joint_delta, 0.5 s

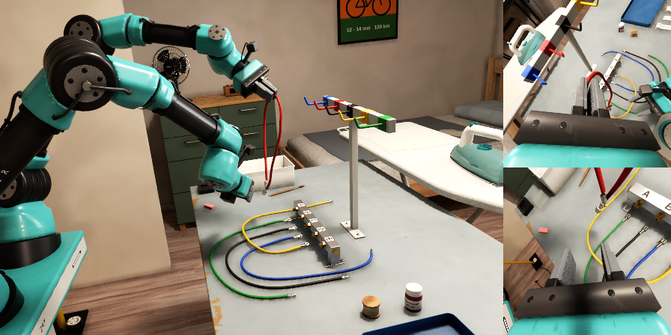R joints -20 46 93 55 22 95, 650 72 941, 31 70 -65, 83 -53 -18, 44. L joints -13 31 76 20 32 100, 767 128 1197, 61 -55 -57, -79 -44 -41, 5. Camera 569 -961 1370, 11 94 -33, 98 -15 -9

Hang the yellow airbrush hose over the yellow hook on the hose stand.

R426595466244416676500 L509525422492501505495
